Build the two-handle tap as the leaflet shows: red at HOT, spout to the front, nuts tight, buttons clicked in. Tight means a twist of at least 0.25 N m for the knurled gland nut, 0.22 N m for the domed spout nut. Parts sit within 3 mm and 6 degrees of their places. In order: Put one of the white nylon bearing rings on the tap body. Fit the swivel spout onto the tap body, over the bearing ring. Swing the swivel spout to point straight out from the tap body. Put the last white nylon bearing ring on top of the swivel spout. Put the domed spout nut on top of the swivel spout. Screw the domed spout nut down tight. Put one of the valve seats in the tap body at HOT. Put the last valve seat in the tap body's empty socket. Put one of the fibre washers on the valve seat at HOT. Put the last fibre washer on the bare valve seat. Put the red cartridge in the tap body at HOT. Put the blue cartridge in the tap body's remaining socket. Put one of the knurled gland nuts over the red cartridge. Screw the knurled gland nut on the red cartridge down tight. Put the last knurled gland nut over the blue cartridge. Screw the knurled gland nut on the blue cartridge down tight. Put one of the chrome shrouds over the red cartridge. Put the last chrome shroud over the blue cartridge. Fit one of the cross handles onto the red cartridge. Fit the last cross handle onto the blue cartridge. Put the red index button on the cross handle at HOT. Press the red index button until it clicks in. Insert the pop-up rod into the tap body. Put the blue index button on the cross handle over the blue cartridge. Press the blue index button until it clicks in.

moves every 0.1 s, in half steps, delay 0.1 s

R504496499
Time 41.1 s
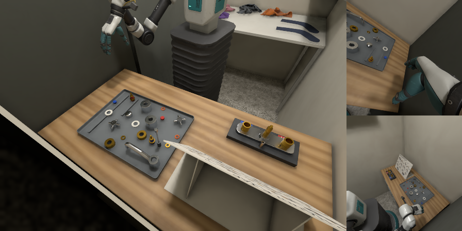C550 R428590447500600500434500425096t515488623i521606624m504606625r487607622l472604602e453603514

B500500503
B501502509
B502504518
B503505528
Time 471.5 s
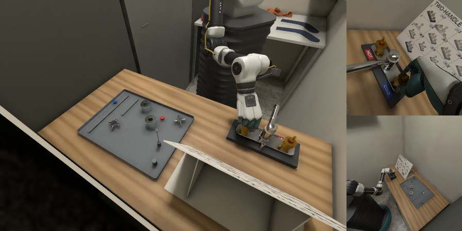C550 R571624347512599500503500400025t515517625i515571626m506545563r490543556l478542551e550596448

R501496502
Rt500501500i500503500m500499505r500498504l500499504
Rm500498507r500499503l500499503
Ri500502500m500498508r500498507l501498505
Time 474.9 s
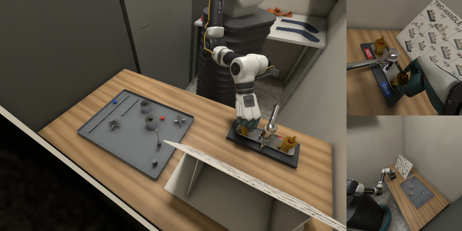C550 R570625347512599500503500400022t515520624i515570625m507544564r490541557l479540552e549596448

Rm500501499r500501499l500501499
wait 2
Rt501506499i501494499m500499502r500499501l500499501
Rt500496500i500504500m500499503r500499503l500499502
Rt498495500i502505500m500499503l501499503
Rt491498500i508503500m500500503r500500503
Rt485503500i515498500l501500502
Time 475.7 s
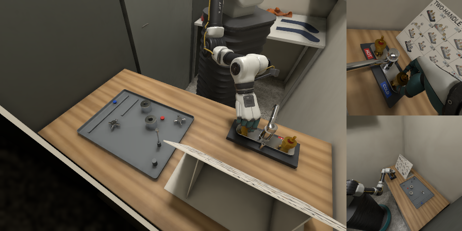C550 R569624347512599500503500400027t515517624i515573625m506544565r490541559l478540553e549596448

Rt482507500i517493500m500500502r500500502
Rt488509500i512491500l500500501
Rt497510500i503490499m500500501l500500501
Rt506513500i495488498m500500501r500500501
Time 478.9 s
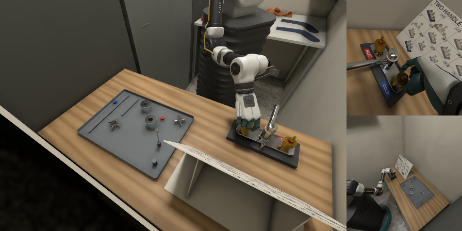C550 R569625347512599500503500400020t506522625i524568625m506544570r490540563l478540557e549596448

Rt512513497i494488497
Rt505500499i495501500
Rt503498499i498503500
Rt501496500i499505500
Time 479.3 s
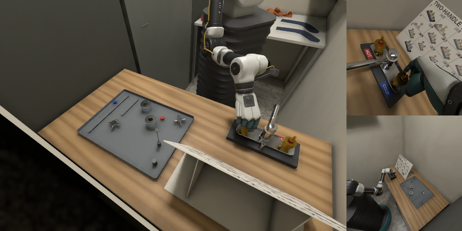C550 R569624347512599500503500400023t514519625i516570625m506544570r490540563l478540557e549596448

Rt498497500i503503500
Rt490499500i510500500
Rt483504500i516496500
Rt482508500i517492500
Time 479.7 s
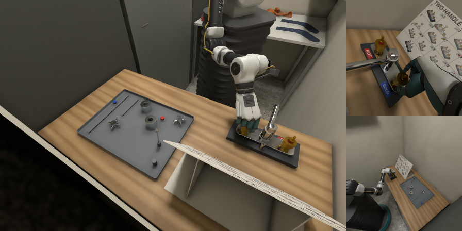C550 R570624347512599500503500400029t512516624i519574625m506544570r490540563l478540557e549596448

Rt489509500i510492500
Rt499511500i501490499
Rt507513500i494488498
Rt510513499i492487497
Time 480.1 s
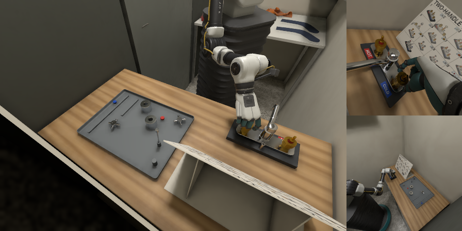C550 R570624347512599500503500400015t495525625i535565625m506544570r490540563l478540557e549596448

Rt511508500i493489497
Ri493490497
Rt513507500i492490497
Rt513508499i491491496
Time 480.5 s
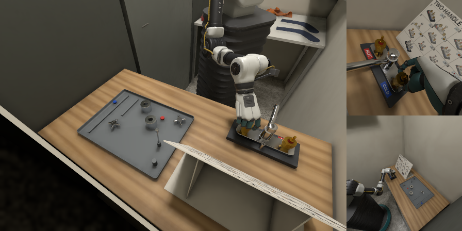C550 R569624347512599500503500400014t498526625i532565626m506544570r490540563l478540557e549596448

Rt514508498i490490496
Rt514510497i490490496
Rt514511498i492489497
R501496504t512513497i494488497
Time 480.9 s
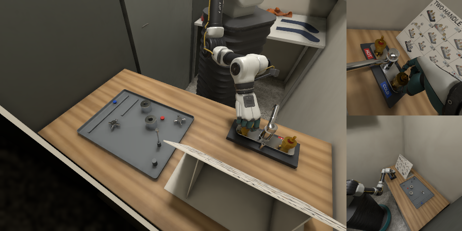C550 R570625347512599500503500400021t506521625i523569625m506544570r490540563l478540557e549596448

Rt509514497i496487497
Rt503499499i497502500
Rt501496499i499504500
Rt499496500i501504500
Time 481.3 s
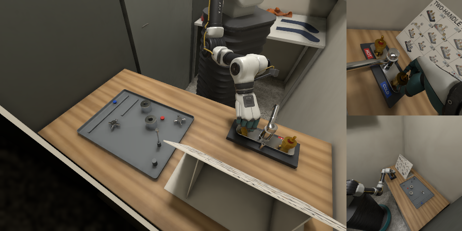C550 R569625347512599500503499400023t515519625i515571625m506544570r490540563l478540557e549596448

Rt493498500i507502500
Rt486502500i514498500
Rt482507500i517494500
Rt486509500i513491500
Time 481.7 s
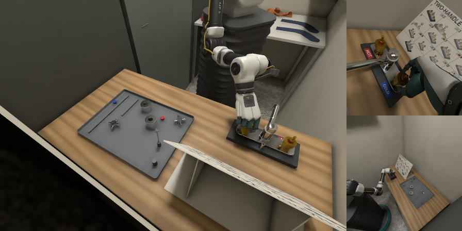C550 R570625347512599500503500400027t505517624i525573625m506544570r490540563l478540557e549596448

Rt495510500i505491499
Rt504512500i497488498
Rt509514499i493487497
Rt511509500i493489498
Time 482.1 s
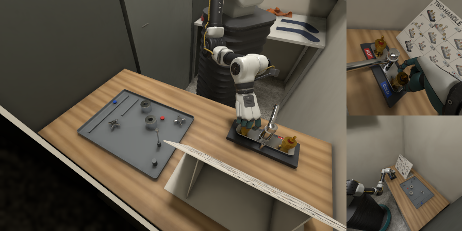C550 R570625347512599500503500400013t496527625i534565625m506544570r490540563l478540557e549596448

Rt511508500i493490497
Rt512507500i492491497
Rt512508499i491491497
Rt513508498i491491496
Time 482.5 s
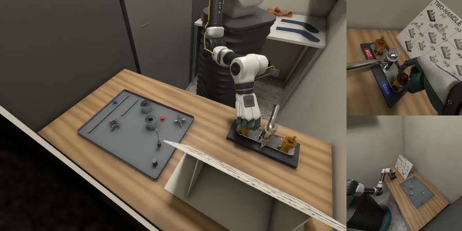C550 R569625347512599500503500400014t499526625i531565625m506544570r490540563l478540557e549596448

Rt514509498i491490497
Rt514511498i492489497
Rt513512497i493489497
Rt511514497i495488497
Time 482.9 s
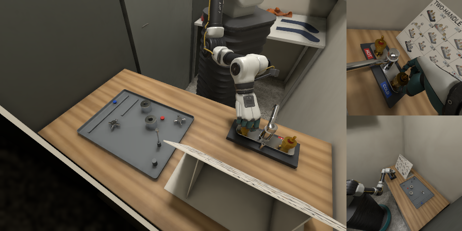C550 R570625347512599500503500400021t508520625i522569626m506544570r490540563l478540557e549596448

Rt504500500i496501500
Rt502497500i498504500
Rt500496500i499505500
Rt496497500i504503500
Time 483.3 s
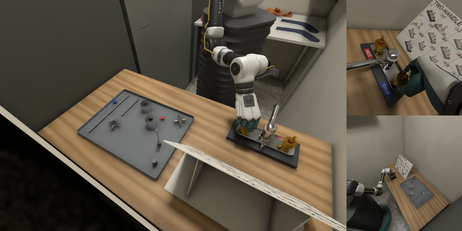C550 R569625347512599500503500400025t515518625i515572626m506544570r490540563l478540557e549596448

Rt489500500i511499500
Rt483505500i517495500
Rt483509499i516492499
Rt490510499i508491499
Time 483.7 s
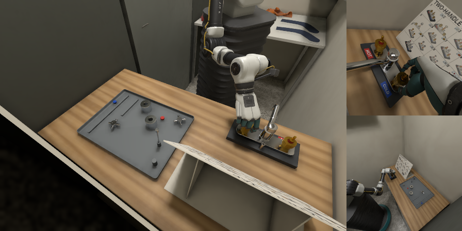C550 R570625347512599500503500400025t501518625i530572626m506544570r490540563l478540557e549596448

Rt500511500i499490499
Rt508513500i493487498
Rt509512499i492487497
Rt511508500i493490497
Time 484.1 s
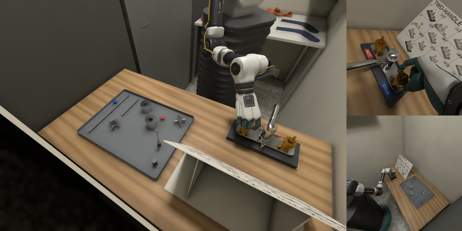C550 R570625347512599500503500400012t496528625i533564625m506544570r490540563l478540557e549596448

Rt512507500i493490497
Rt513507500i492491497
Rt513508499i491491497
R501498504t514509498i491490496
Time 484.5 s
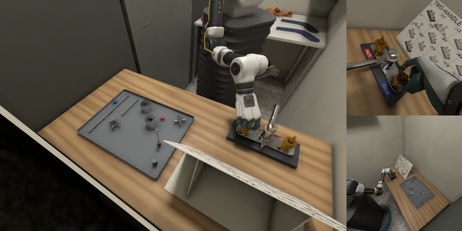C550 R570625347512599500503500400015t500525625i530566626m506544570r490540563l478540557e549596448

Rt513510497i491490496
Rt513512497i492489496
Rt512513497i494488497
hold
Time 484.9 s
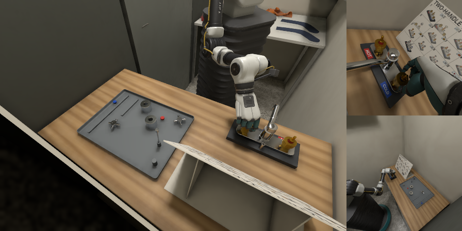C550 R569625347512599500503500400022t510520625i519570625m506544570r490540563l478540557e549596448

Rt503498499i498502500
Rt501495499i499505500
Rt498496500i501504500
Rt491498500i508501500
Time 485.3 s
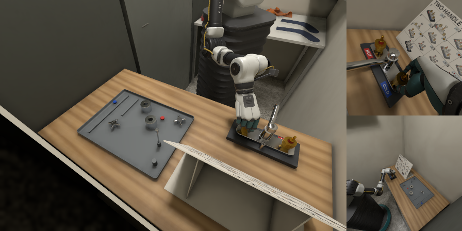C550 R570625347512599500503500400027t515517624i515574625m506544570r490540563l478540557e549596448

Rt484503500i515497500
Rt482508500i517493500
Rt488509500i512492500
Rt497510500i503490499
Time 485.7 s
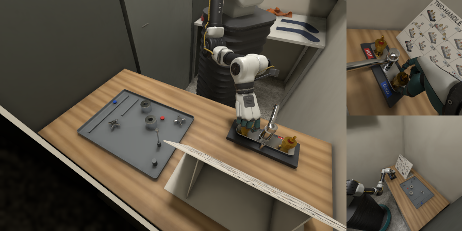C550 R570625347512599500503500400024t500518624i530571625m506544570r490540563l478540557e549596448

Rt506513500i496488498
Rt509514500i492487497
Rt511509500
Rt511508500i493490497
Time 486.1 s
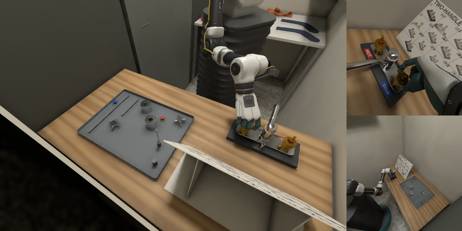C550 R570625347512599500503500400012t497527625i533564625m506544570r490540563l478540557e549596448

Rt512508499i493490497
Rt513508499i492491497
Rt514508498i491491496
Rt514509498i490490496
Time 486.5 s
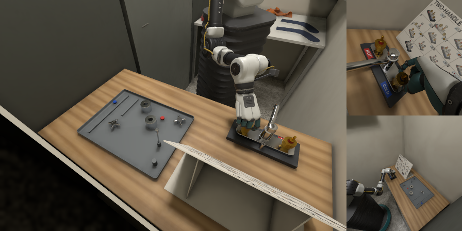C550 R570625347512599500503500400016t501524625i530566626m506544570r490540563l478540557e549596448

Rt514511498i491489497
Rt512513497i492488497
Rt510514497
Rt504500500i496501500
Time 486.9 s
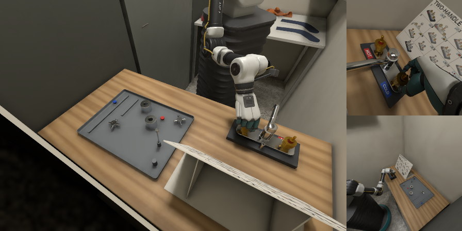C550 R569625347512599500503500400023t511520625i518570625m506544570r490540563l478540557e549596448

Rt502496500i499504500
Ri500504500
Rt496498500i506502500
Rt487501500i512499500
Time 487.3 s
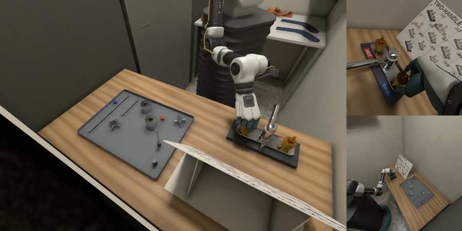C550 R569625347512599500503500400027t515517625i515574625m506544570r490540563l478540557e549596448

Rt482506500i517494500
Rt484508499i515492500
Rt493510500i507491500
Rt502512500i498489499
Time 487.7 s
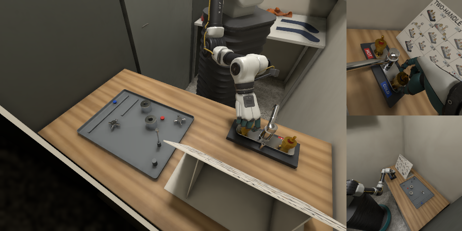C550 R570625347512599500503500400021t497520625i533569626m506544570r490540563l478540557e549596448

Rt509514500i493487497
Rt511509500i492489497
Rt511507500
Rt511507500
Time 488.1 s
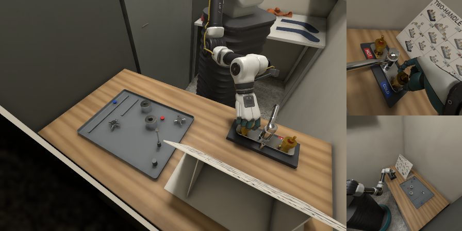C550 R570625347512599501503500400012t497528625i533564626m506544570r490540563l478540557e549596448

Rt512508499i492490496
Rt513508498i491491496
Rt514509498i490491496
Rt513510498i491490497
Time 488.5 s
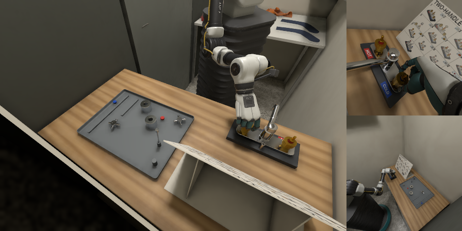C550 R569625347512599500503500400017t503524625i528567626m506544570r490540563l478540557e549596448

Rt513512497i493489497
Rt511513497i495488497
Rt505500499i496501500
Rt502497500i498503500
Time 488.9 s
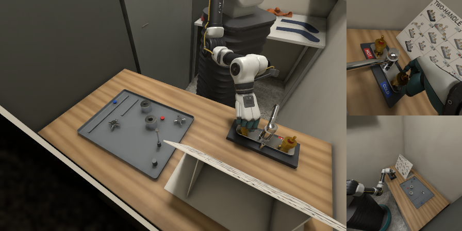C550 R569625347512599500503500400022t514520625i516570625m506544570r490540563l478540557e549596448

Rt500496500i499505500
Rt497497500i502503500
Rt490499500i509500500
Rt484504500i516496500
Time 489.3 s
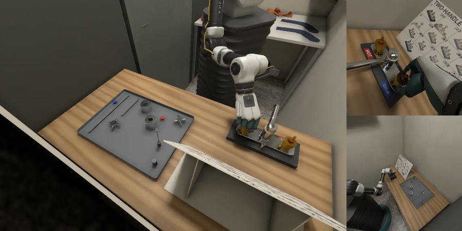C550 R570625347512599500503500400029t513516625i516575625m506544570r490540563l478540557e549596448

Rt483508500i517492500
Rt490509500i511492500
Rt499511500i501490499
Rt507513500i494488498
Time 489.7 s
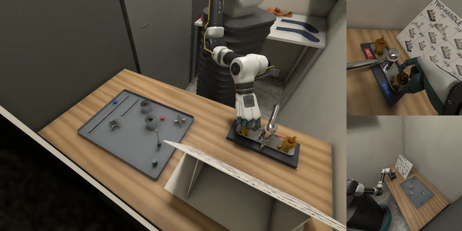C550 R570625347512599500503500400019t495522625i534568626m506544570r490540563l478540557e549596448

Rt509513499i492486497
Rt511508500i493489497
Ri493490497
Rt512508499i492490496
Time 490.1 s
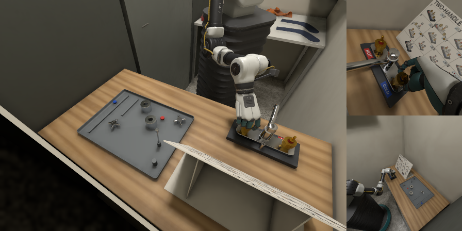C550 R570625347512599500503500400012t497527625i533564626m506544570r490540563l478540557e549596448

Rt513508498i491491496
Rt514509498i491490496
Rt514510498i491490497
Rt514511498i492489497
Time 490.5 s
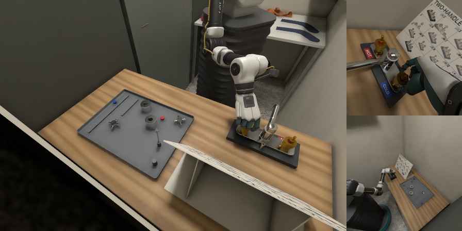C550 R569625347512599500503500400019t503522624i526568625m506544570r490540563l478540557e549596448

Rt512513497i493488497
R503496503t510514497
R503496503t504499500i498501500
Rt502496500i500504500
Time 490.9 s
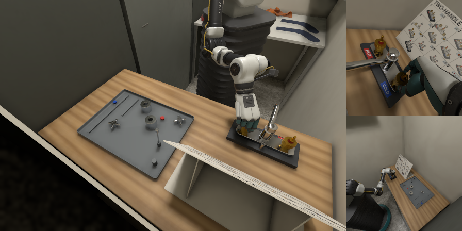C550 R569625347512599500503500400022t513520625i515570625m506544570r490540563l478540557e549596448

Rt500496500i501504500
Rt494498500i507502500
Rt486502500i513498500
Rt482507500i517494500
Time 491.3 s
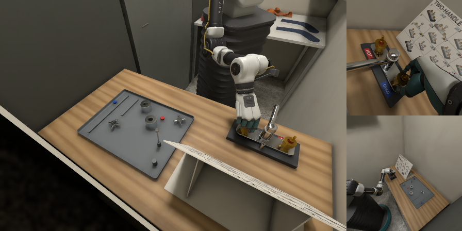C550 R570625347512599500503500400029t511516625i519574626m506544570r490540563l478540557e550596448

Rt486509500i513492500
Rt495510499i505491499
Rt505512499i497488498
Rt509514499i493487497
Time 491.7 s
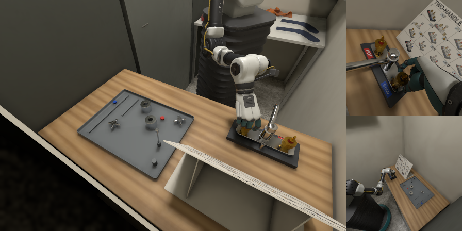C550 R570625347512599500503500400013t496526625i534565625m506544570r490540563l478540557e550596448

Rt511508500
Ri493490497
Rt511507500i492491497
Rt512507499i491491497
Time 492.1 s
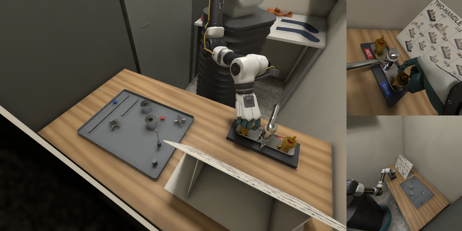C550 R570625347512599500503500400012t498527624i532564625m506544570r490540563l478540557e550596448

Rt514508499i491491497
Rt514509498i491491497
Rt514511498i492490497
Rt513512497i493489496
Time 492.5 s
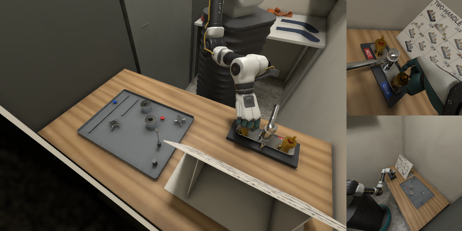C550 R570625347512599500503500400020t505521625i524568626m506544570r490540563l478540557e549596448

Rt511514497i495488497
Rt504500500i496501500
Rt502497499i499504500
Rt501496500i500505500
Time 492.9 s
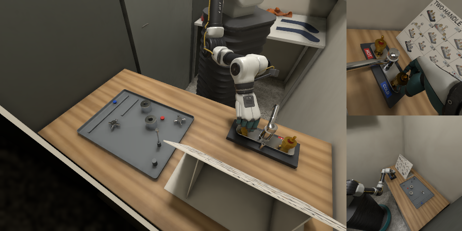C550 R570625347512599500503500400023t515519625i515570625m506544570r490540563l478540557e549596448

Rt496497500i504503500
Rt489500500i511500500
Rt482505500i516495500
Rt483508500i516492500
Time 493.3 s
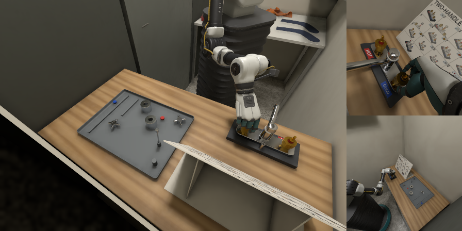C550 R570625347512599500503500400029t510516625i520575626m506544570r490540563l478540557e550596448

Rt491510500i509491500
Rt501512500i500489499
Rt508514499i493487497
Rt509513499i492487496
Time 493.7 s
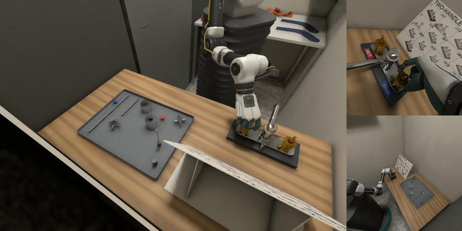C550 R570625347512599500503500400012t496527625i534564626m506544570r490540563l478540557e550596448

Rt511508500i493490497
Rt512507500i492490497
Rt513507500i491491497
Rt513508499i491491497
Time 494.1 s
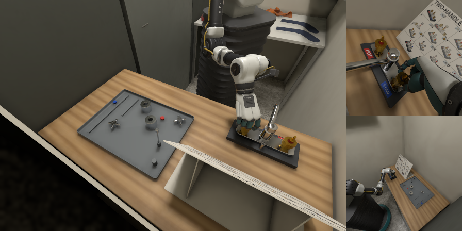C550 R570625347512599500503500400014t498526625i532565626m506544570r490540563l478540557e550596448

Rt513510498i491490496
Rt514511497i492490496
Rt513512497i493489496
R501496504t511513497i494488497
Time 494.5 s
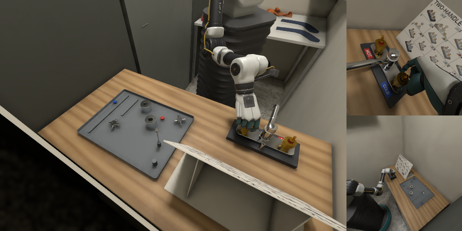C550 R570625347512599500503500400021t507521625i522569625m506544570r490540563l478540557e549596448

Rt509514497
Rt502498499i497503500
Rt500496499i499505500
Rt498496500i502504500
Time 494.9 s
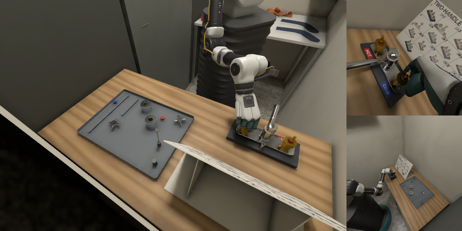C550 R569625347512599500503500400023t515519625i515571625m506544570r490540563l478540557e549596448

Rt492498500i508501500
Rt485503500i515497500
Rt482508500i517493500
Rt487509500i512492500
